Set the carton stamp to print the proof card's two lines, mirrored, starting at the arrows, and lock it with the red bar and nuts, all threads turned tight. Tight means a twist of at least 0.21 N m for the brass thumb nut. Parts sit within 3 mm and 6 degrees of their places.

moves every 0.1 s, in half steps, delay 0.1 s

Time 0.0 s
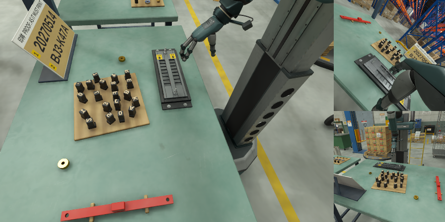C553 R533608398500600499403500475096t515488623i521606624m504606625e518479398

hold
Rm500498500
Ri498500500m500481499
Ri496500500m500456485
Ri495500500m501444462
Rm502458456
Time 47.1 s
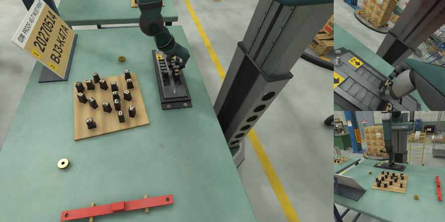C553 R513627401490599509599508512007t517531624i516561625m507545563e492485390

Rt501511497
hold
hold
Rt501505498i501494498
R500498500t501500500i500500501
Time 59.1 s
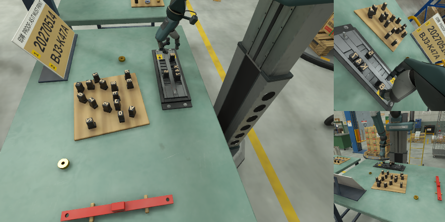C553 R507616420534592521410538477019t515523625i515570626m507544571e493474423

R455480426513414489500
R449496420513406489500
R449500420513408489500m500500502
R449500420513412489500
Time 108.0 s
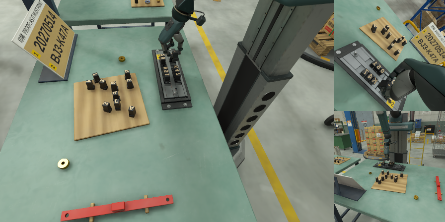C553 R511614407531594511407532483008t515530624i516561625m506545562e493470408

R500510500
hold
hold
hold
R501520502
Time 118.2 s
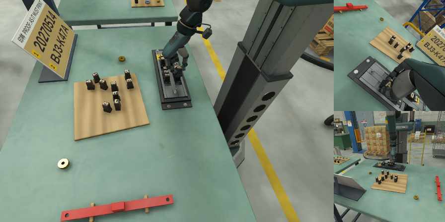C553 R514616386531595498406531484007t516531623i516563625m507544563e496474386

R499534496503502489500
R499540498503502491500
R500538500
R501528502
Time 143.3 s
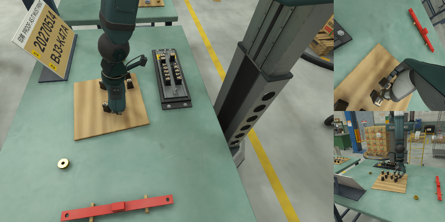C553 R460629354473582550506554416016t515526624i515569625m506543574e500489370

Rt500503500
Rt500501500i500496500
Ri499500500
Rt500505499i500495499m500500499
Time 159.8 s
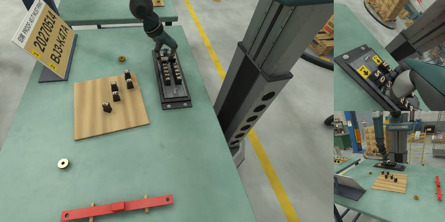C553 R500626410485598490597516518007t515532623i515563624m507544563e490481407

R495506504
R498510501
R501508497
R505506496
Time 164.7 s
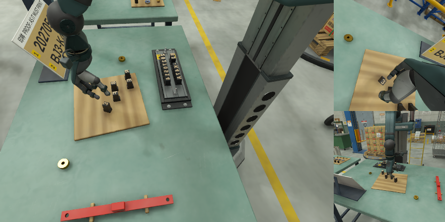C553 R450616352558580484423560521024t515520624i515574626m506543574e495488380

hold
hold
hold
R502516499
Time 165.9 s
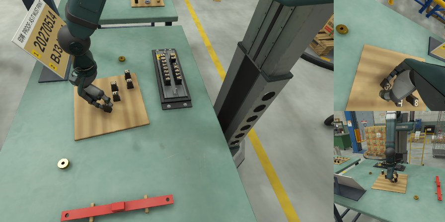C553 R450629352558580484423560521018t515524624i515570626m506543574e494501379

Rt500501500i500499500
Rt500505499i500495499m500500499
Rt501510497i501490497m500500497
Rt501513496i502487496
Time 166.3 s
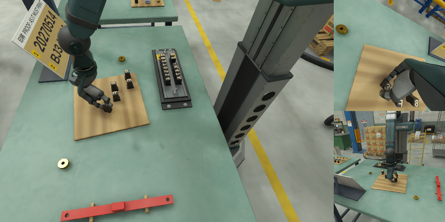C553 R450629352558580484423560521017t515524625i515568626m506543574e494501379

Rt501511497m500500497
Rt500508498i501492498m500500497
Rm500500497
Rm500500497
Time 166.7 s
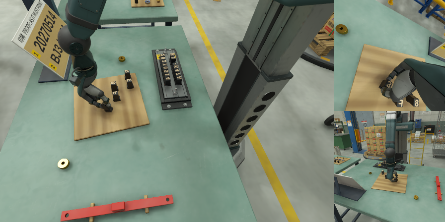C553 R450629352558580484423560521007t516530623i516562624m506544570e494501379

Rt501509498i501492498m500500497
Ri501491497m500500497
hold
R500496500t501509498m500500497
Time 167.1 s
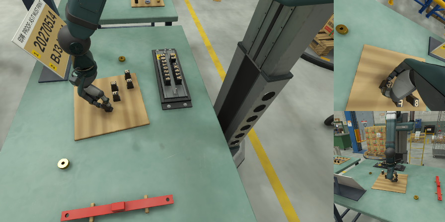C553 R450629352558580484423560521007t515531623i516562624m507544566e494501379

R502476499
R503452501500502500500
R508426510501510497500m500501499
R518414522503524495500
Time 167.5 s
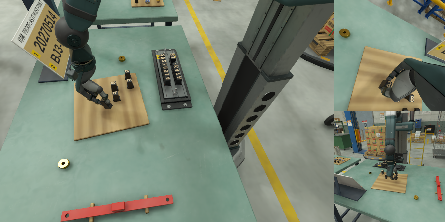C553 R450622352558580483423560523007t515531623i516562624m507544564e494496379

R536438541505546490500
R555472558508566487500
R562494566510574486500
R564500567513576487500
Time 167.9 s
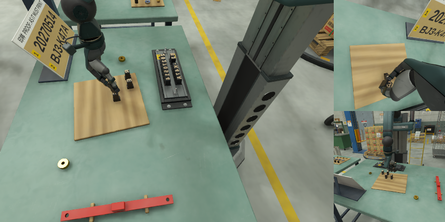C553 R459611361553577465442563552007t515531623i516562624m507545563e496479383

R566500567513576487500
R567500562515576487500
R566500560517576488500
R568500560519574487500
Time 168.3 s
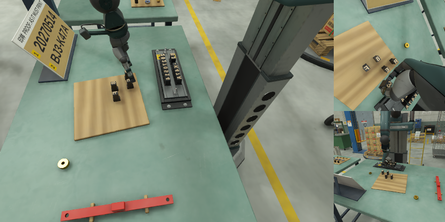C553 R473611375533578447487559579007t515531623i516562624m507545563e496472390

R568498560519574487500
R567498558522574489500
R567498556523574488500
R566500554525572487500
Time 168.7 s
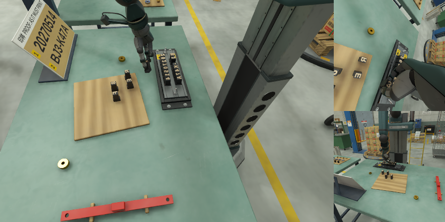C553 R486611388509585447537546580007t515531623i516562624m507545563e496467396

R564500555527572487500
R564498553528572489500
R561498552530570488500
R557498546530566488500
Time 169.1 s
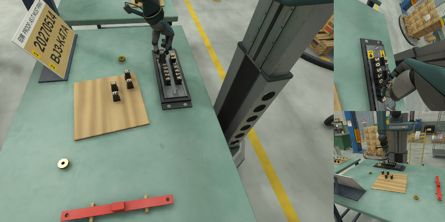C553 R500611401492593465579527555007t515531623i516562624m507545563e496466402

R549500539526556489500
R535502531520544491500
R523504520515530493500
R514506512510518497500
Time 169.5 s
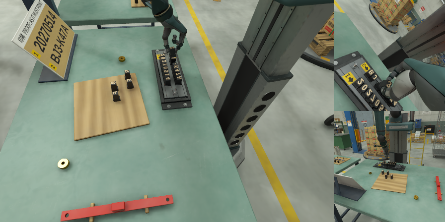C553 R509611410489598486596514524007t515531623i516562624m507545563e495467407

R511510507506510498500
R506514504504506499500
R501516502502504499500
R500516500
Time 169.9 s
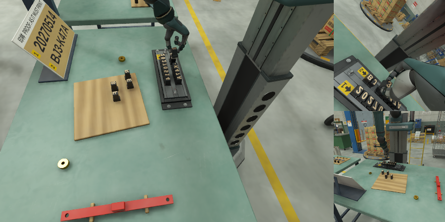C553 R511614412490599491598512517007t515531623i516562624m507545563e494469409

R502510499
hold
hold
hold
R501520502
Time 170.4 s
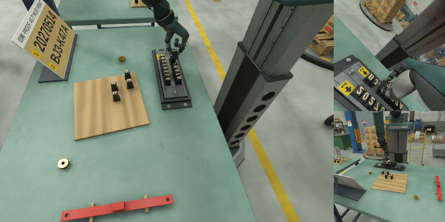C553 R511615412490599491598512517007t515531623i516562624m507545563e493472409

R501538502501500502500
R500542500
R499536498
R502526499
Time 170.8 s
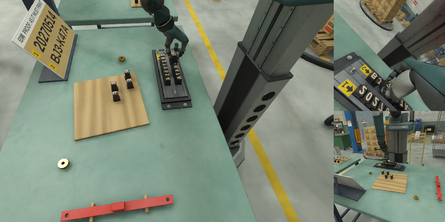C553 R511622412489599491598512516007t515531623i516562624m507545563e491478409

R500514500
R497506503
R493504504500502500500
R495506504
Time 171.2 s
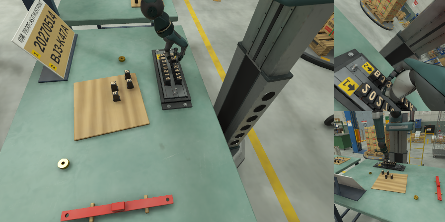C553 R511626412489599491598512516007t515531623i516562624m507545563e490482409

R498508501
R501508497
R505508496500498500500
R507506496
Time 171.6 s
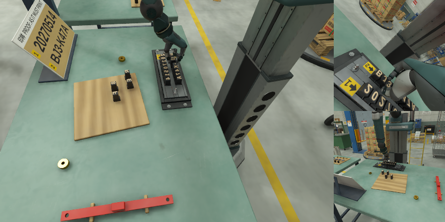C553 R511627412489599491598512516007t516531623i516563624m507545563e489483409

R508504498500498500500
hold
hold
hold
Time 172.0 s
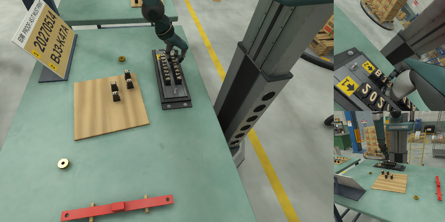C553 R512628412489599491598512517007t516531623i516562624m507545563e489484408

R502498499t501505499i501495499
Rt501500500i500499500
Rt500498500i500502500
hold
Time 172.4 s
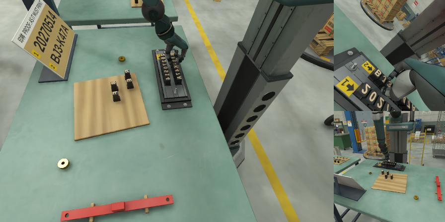C553 R512628412489599491598512517008t516530623i516562624m507545563e489484408

hold
hold
R498476501
R500452500
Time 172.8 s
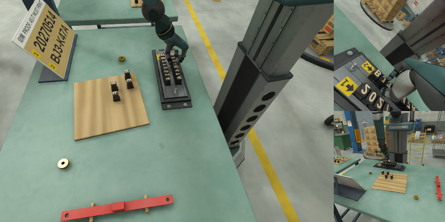C553 R512628412489599491598512517011t516529623i516564624m507545563e489484408

R502438499t500499500i500501500m500499503
R500434500t499498501i499502501m500499506
R500446500t499497501i499503501m500499507
R501466502i499503501m500500505
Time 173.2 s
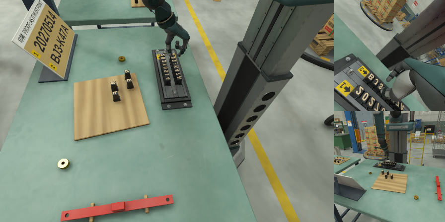C553 R512615412489599491598512517011t516528623i516565624m507544566e493471408

R500484500m500500505
R500496500t500499500i500501500m500501503
Rm500500502
Rm500500502
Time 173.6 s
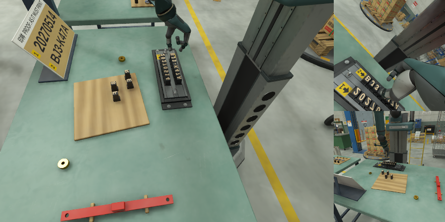C553 R512611412489599491598512517015t515526624i515568625m507543572e495467408

hold
B495500500
B485500500
B474500500
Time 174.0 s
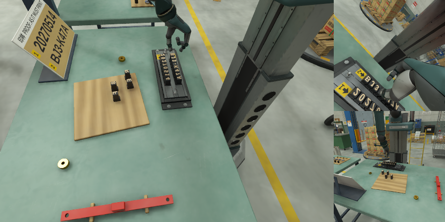C553 R513611412490599491598512517015t515526624i515568625m507543574e495467408

B465500500
B456500500
B449500500
B442500500
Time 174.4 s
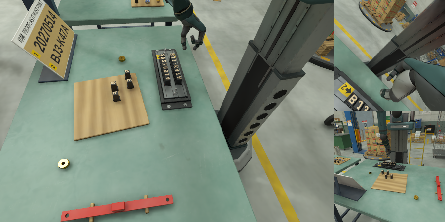C553 R529611416490599491598512517015t515526624i515568625m507543574e509467412

B437500500
B434500500
B433500500
B433500500
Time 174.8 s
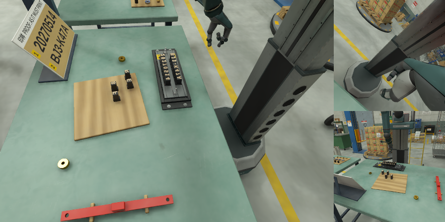C553 R556611423489599491598512517015t515526624i515568625m507543574e535467419

B435500500
B438500500
B444500500
B450500500
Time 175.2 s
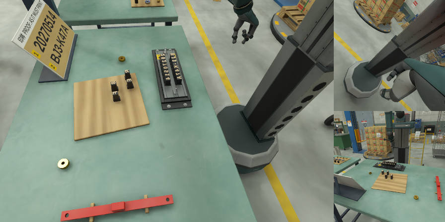C553 R583611430489599491598512517015t515526624i515568625m507543574e563467426

B458500500
B467500500
B477500500
B487500500
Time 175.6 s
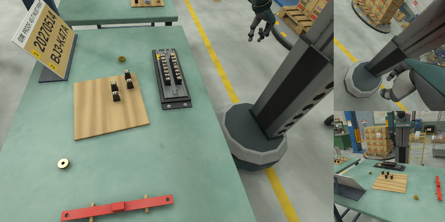C553 R600611435489599491598512517015t515526624i515568625m507543574e581467431

B497500502
B506500509
B514500520
B521501532
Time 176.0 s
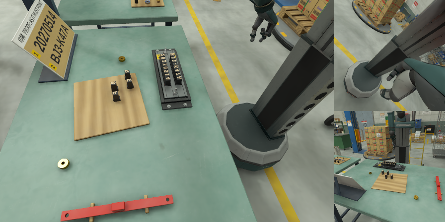C553 R600611434489599490597512519015t515526624i515568625m507543574e583467431

B527501543
B533502551
R499500498 B539502558
B543503565
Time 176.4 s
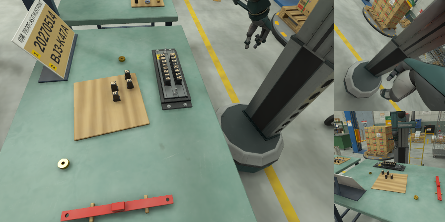C553 R590611419491599489594512532015t515526624i515568625m507543574e575467416

B547503571
B549503574
B551504577
R499500498 B551504579
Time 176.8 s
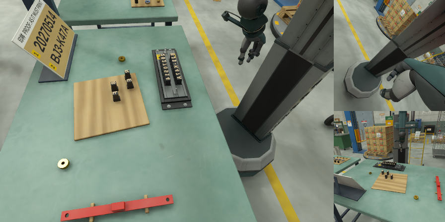C553 R577611393493599488585512552015t515526624i515568625m507543574e563467387

B551504577
B550504574
B547503571
B544503565
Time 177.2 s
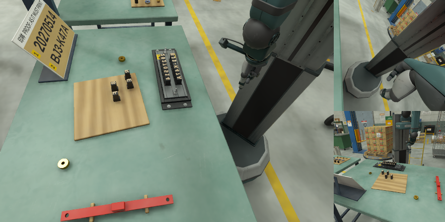C553 R570611366496599487572512568015t515526624i515568625m507543574e558467354

B539503559
B534502551
B527502540
B521501530
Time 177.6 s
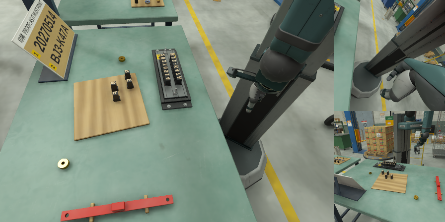C553 R569611340499599486557512581015t515526624i515568625m507543574e560467327

B514501520
B507501510
R499500504
hold
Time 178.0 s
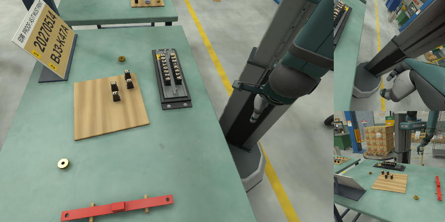C553 R570611333500599486553512584015t515526624i515568625m507543574e561467318

hold
hold
B500500500
B504500495
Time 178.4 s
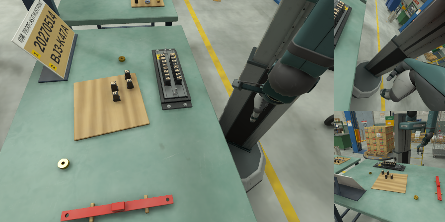C553 R570611333500599486553512584015t515526624i515568625m507543574e561467318

B512500485
B523499471
B534499456
R495502497 B544498445
